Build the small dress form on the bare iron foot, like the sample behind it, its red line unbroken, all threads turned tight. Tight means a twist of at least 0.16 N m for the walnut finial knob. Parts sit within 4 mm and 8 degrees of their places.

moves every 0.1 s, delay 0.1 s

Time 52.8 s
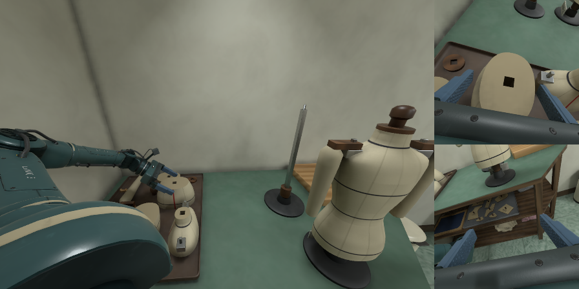C522 R608607226488542590599509509110e551614150 L454604381578561510513500401110e400532311 E544523

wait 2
L500500500499500499460
L500500500499500499460
L500500500500500500460
L500499500500500501460
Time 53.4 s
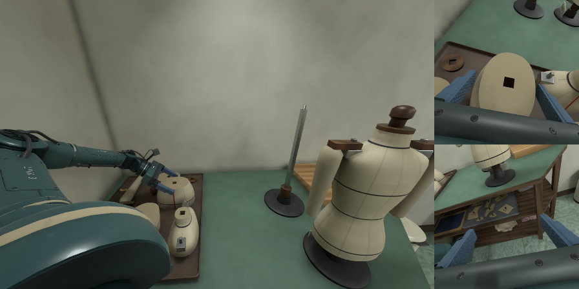C522 R608607226488542590599509509110e551614150 L455604381579561510513499401099e400533311 E544523

L500500500500500500490
L500500500500500500490
L500500500500500500490
hold
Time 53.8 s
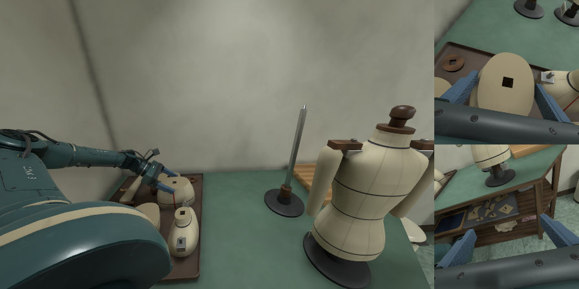C522 R608607226488542590599509509110e551614150 L455604381579561510513499401095e400533311 E544523

hold
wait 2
L502489501
L506477501
L519471502
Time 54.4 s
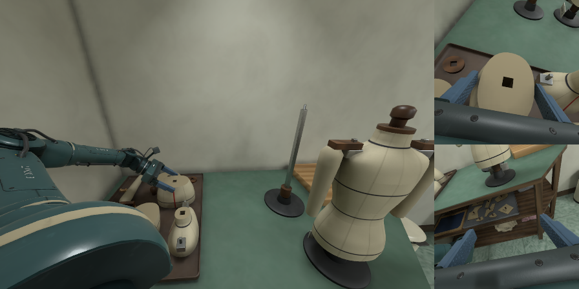C522 R608607226488542590599509509110e551614150 L455601381578561510513499401095e400532311 E544523

L530472504
L533476505
L531479504
L525483503
